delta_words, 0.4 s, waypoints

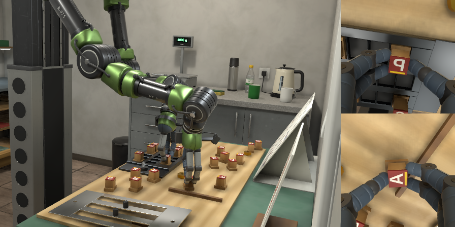R 73 387 1016, 1 100 -4, 22 -4 -98, 19, tips 0 -19 145, 12 18 147, -12 16 147. L 4 386 1206, 1 100 4, -34 4 -94, 21, tips 0 20 145, 12 -17 147, -12 -18 146. Base. Camera 442, 1 19 98, 100 -5 0

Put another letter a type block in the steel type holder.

R left 2 up 46 away 5 tipnear 2 ccw 4 tipright 5 close 15t500513495i500490497m500488496 L right 2 up 25 away 8 cw 1 open 22t500514500i500486500m500486500 B500500500
